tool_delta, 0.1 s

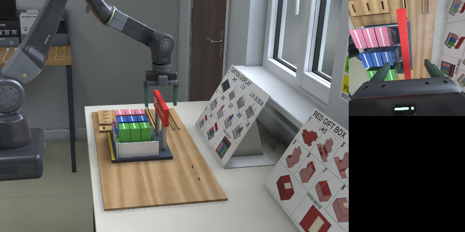R -36 589 1709, 0 100 0, 98 0 20, 97. Base. Camera 1575, 1 35 94, 100 -2 0

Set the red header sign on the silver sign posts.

R500500500500500500513 B500500500
